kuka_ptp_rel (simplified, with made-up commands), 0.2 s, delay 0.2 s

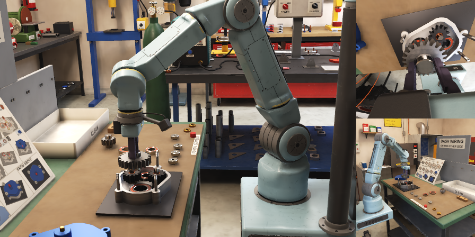R joints -29 18 -3 107 -15 63 4, 464 200 145, 1 1 -100, 6 -100 -1, 34. Torso joints 468. Base. Camera 203 1221 563, 13 -95 -30, -99 -13 -3

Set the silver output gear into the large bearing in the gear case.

PTP_REL {A1 -0.07, A2 0.97, A3 0.14, A4 1.36, A5 0.88, A6 -2.83, A7 1.02}
GRIP(0.4)
